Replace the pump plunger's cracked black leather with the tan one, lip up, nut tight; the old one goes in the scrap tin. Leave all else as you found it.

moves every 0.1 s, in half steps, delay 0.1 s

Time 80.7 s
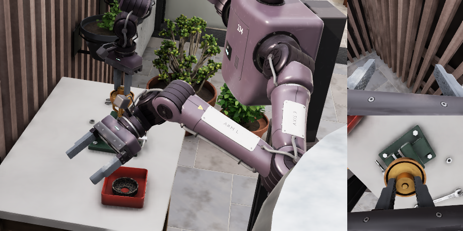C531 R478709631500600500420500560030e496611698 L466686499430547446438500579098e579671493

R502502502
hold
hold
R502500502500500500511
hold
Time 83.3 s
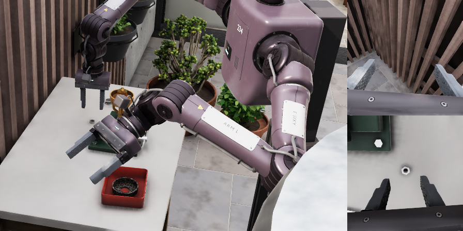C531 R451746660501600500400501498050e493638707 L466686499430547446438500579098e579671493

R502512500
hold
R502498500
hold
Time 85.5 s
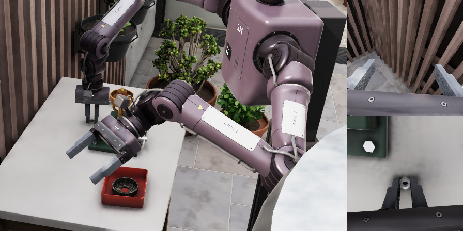C531 R451757660500600501400500495016e492643705 L466686499430547446438500579098e579671493

R504448498498480500500
R506430497500474500500
R511424491500468500500
R515418488500466500500
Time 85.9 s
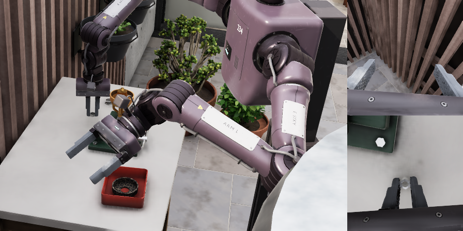C531 R452745659500600500402500479016e494635708 L466685499430547446438500579098e579671493

R518416484500464500500
R522416478500464500500
R527418473502464498500e507454495
R531424469502464498500e503456486
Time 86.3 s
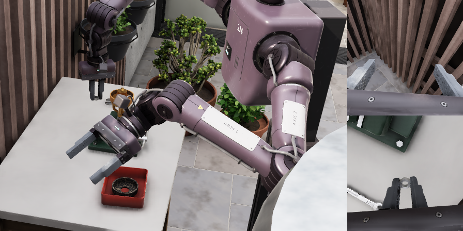C531 R455728655499600499410499456016e496628710 L466686499430547446438500579098e579671493

R536426464500462500500e505460488
R540430460500462500500
R545434456500464500500
R547442453500464498500e503452468
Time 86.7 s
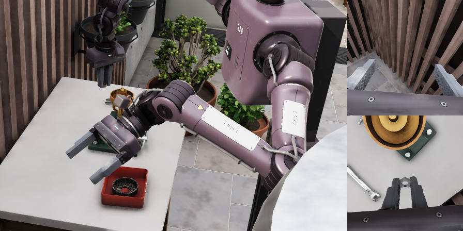C531 R464710646499600500429500429016e498617708 L466686499430547446438500579098e579671493

R547452453500466498500e506450466
R545464454500470500500e501466470
R543478458500474500500
R533498469498478500500
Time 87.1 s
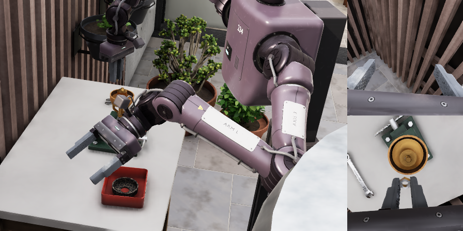C531 R473701636500600501447500415016e499610703 L466686499430547446438500579098e579671493

R522514480498484500500
R511516491500492500500
R504512498
R502506502
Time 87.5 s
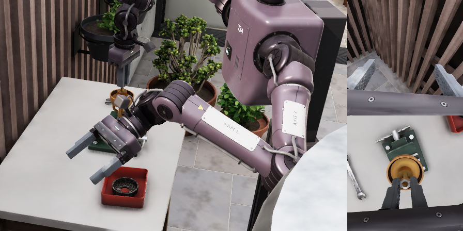C531 R478703631500600500458500409016e498609699 L466686499430547446438500579098e579671493

hold
hold
hold
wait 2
R500500504
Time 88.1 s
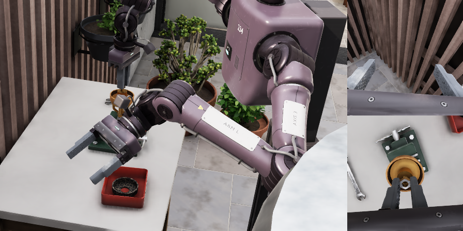C531 R478704631500600500458500409016e497610699 L466686499430547446438500579098e579671493

hold
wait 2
R504500500
R504502500
R504504500
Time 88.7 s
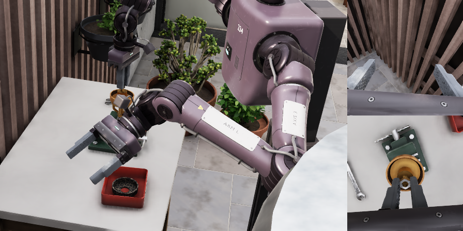C531 R478704631500600500458500409016e497610699 L466686499430547446438500579098e579671493

R502506502
R502506502
R502504502
R502502502
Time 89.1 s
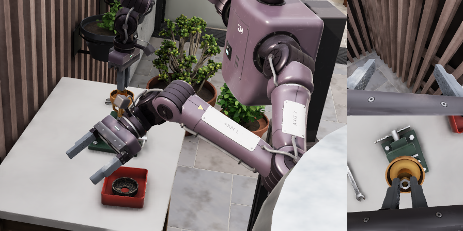C531 R478705631500600501458500409016e497610698 L466686499430547446438500579098e579671493

hold
hold
R502500502498544500500
R502500502498590500500
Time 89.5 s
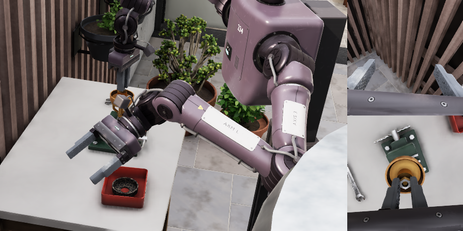C531 R478705631500600500445500416016e496611699 L466686499430547446438500579098e579671493

R502500502500604500500
R504500502500604500500e496506498
R504500502500606500500e503490494
R504500502500606500500
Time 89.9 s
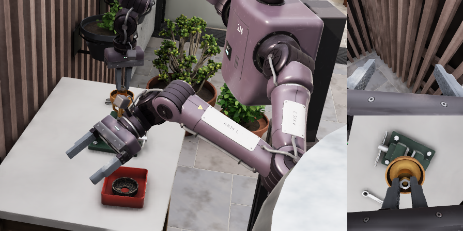C531 R478705631500600500404500471016e496613699 L466686499430547446438500579098e579671493

R504500502500604500500e496510502
R504500502500604500500e499496494
R504500502500606500500e500494496
R504500502500606500500
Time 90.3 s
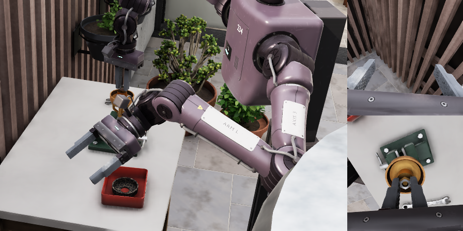C531 R478706631500600500419500558016e496612699 L466686499430547446438500579098e579671493

R504500502500606500500e498502498
R504500502500604500500e501492494
R504500502500604500500
R504500502500606500500e496508500
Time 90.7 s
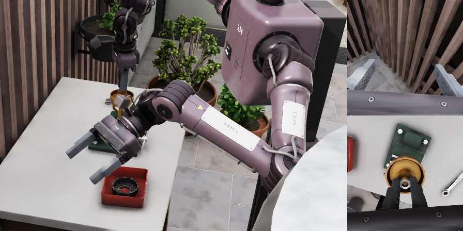C531 R478706631500600500476500597016e496612699 L466686499430547446438500579098e579671493

R504500502500606500500e501494494
R504500502500606500500
R504500502500604500500e494510497
R504500500500604500500e497500494
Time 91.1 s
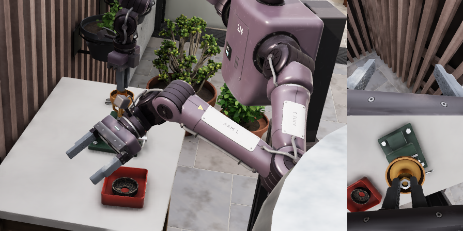C531 R478706631500600500554500584016e496613700 L466686499430547446438500579098e579671493

R504500500500606500500e499494492
R504500500500606500500
R504500500500604500500e496508498
R504500500500604500500e501494494
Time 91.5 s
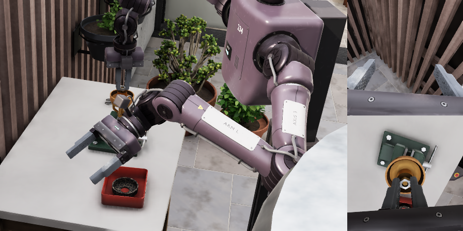C531 R478706631500600500600500508016e496613699 L466686499430547446439500579098e579671493

R504500500500606500500
R504500500498606500500e496510504
R504500500498606500500e500496496
R504500500500602500511e499496494
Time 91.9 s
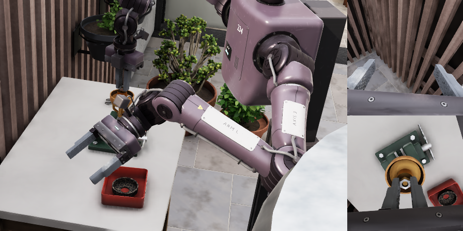C531 R478706631500600500574500433016e496612699 L466686499430547446438500579098e579671493

R502500500500584500500
R502500500498562500500
R502498502498534500500e500502502
hold
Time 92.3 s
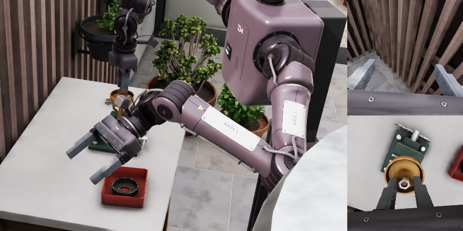C531 R478706631500600500536500407027e495614700 L466686499430547446438500579098e579671493

hold
R502500502500500500500
L502498502
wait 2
R502498502500454500500
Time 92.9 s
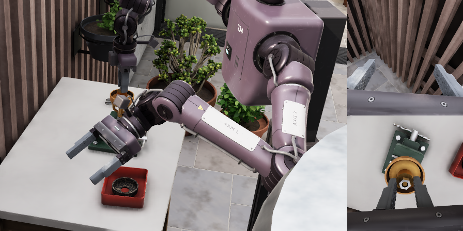C531 R478706631500600500534500406027e496613700 L466686499430547446438500579098e579671493

R502498502500406500500
R502500502500392500500e503484490
R502500502500392500500
R502498500500392500500e505482490
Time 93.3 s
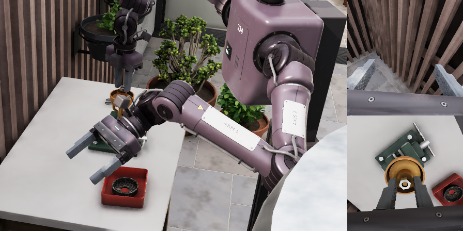C531 R478706631500600500590500457027e497610699 L466686499430547446438500579098e579671493

R502498502500392500500
R502500502500392500500e505482490
R502500502500392500500
R502498502500392500500e505482486
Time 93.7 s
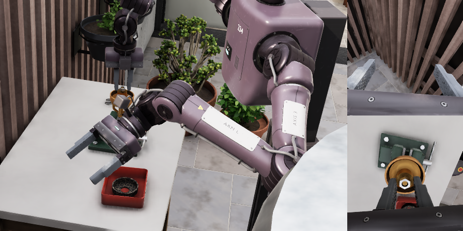C531 R478706631500600500596500528027e498607697 L466686499430547446438500579098e579671493

R502498502500392500500
R502498502498392500500e500498498
R504500502498392500500
R502500502500392500500
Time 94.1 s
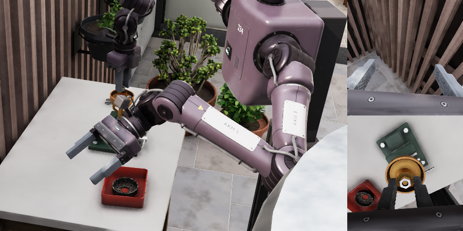C531 R478706631500600500544500590027e499605696 L466686499430547446438500579098e579671493

R502498502500392500500e496506498
R502498502500394500500
R502500502500392500500e498502500
R502500502500392500500e496504500
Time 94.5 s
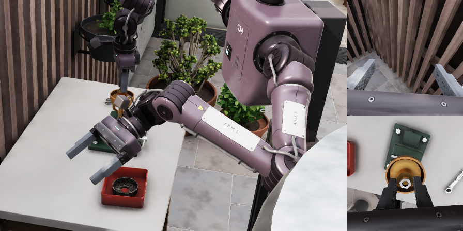C531 R478706631500600501454500589027e499604696 L466686499430547446438500579098e579671493

R502500502498392500500
R502498502498392500500e498502500
R502498502500392500500
R502500502500392500500e501498494
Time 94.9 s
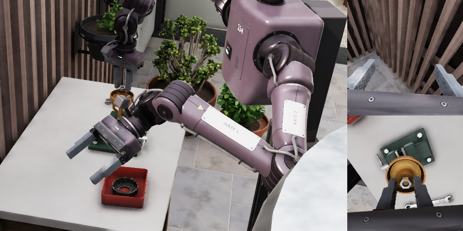C531 R478706631500600500406500535027e499605696 L466686499430547446438500579098e579671493

R502498502500392500500e496508500
R502498502500392500500
R502500502500396500473
R502500502500412500500e496504500
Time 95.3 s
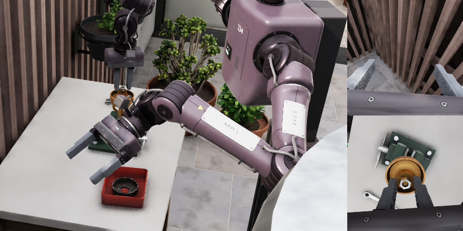C531 R478706631500600500415500447027e499604695 L466686499430547446438500579098e579671493

R502498502500434500500
R502498502500464500500
hold
hold
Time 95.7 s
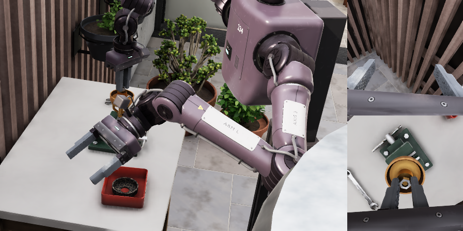C531 R478706631500600501436500423017e499604696 L466686499430547446438500579098e579671493

hold
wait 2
R502500502498546500500
R502500502498592500500
R502500502500606500500
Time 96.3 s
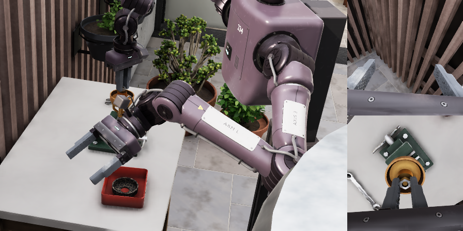C531 R478706631500600500419500441016e498607697 L466686499430547446438500579098e579671493

R504500502500608500500
R504500502500608500500e494516503
R504500502500608500500
R504500502500608500500
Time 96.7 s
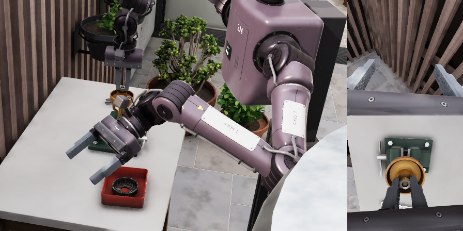C531 R478706631500600500400500510016e497610698 L466686499430547446438500579098e579671493

R504500502500608500500
R504500502500608500500e494514501
R504500502500608500500e498500498
R504500502500608500500e500494496
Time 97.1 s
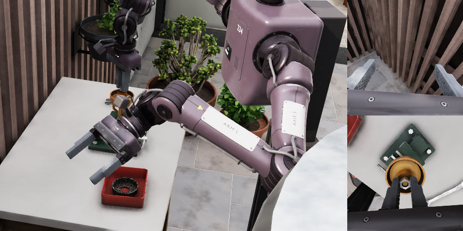C531 R478706631500600500440500580016e496613699 L466686499430547446438500579098e579671493

R504500502500608500500
R504500502500608500500e496506498
R504500502500608500500e501494494
R504500500500608500500
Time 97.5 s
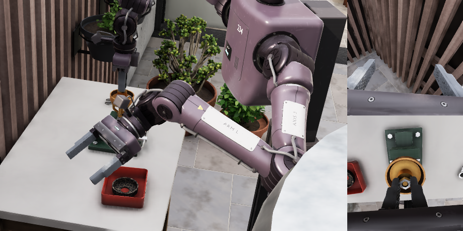C531 R478706631500600500519500598016e496613700 L466686499430547446438500579098e579671493

R504500500500608500500e494510497
R504500500500608500500e499494494
R504500500500608500500e499494492
R504500500500608500500
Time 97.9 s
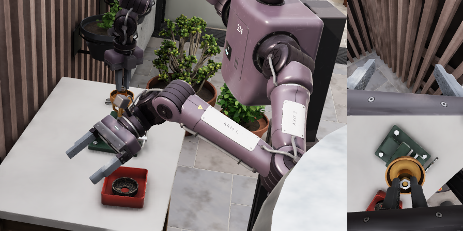C531 R478706631500600500586500552016e496613699 L466686499430547446438500579098e579671493

R504500500498608500500e498502498
R504500500498608500500e500496496
R504500500500608500500
R504500500500608500500e494512499
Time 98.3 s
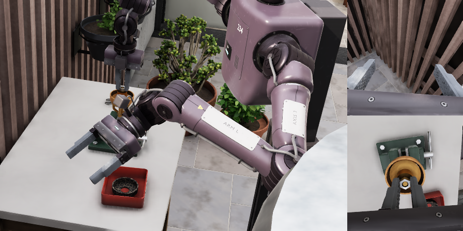C531 R478706631500600500596500472016e496613699 L466686499430547446438500579098e579671493

R502500500498606500511e502492496
R502500500498588500500
R502500500500566500500
R502500502500536500500
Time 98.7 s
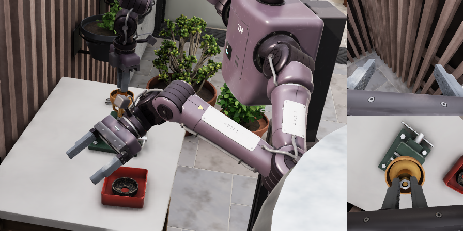C531 R478706631500600500549500413018e496613699 L467686499430547446438500579098e579671493

hold
hold
R502498502500500500500
hold
